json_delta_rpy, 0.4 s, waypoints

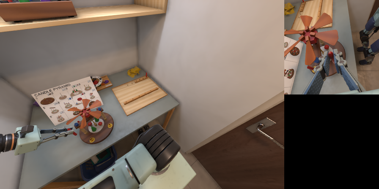R 377 335 259, 15 -69 -71, -98 -21 -1, 13. Base. Camera -14 93 791, 57 -35 -74, -53 -85 0

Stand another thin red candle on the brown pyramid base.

{"arm": {"position": {"x": -5.9, "y": -16.1, "z": -98.0}, "rotation": {"roll": 0.2, "pitch": 0.0, "yaw": -4.6}, "grip": 0.06}}
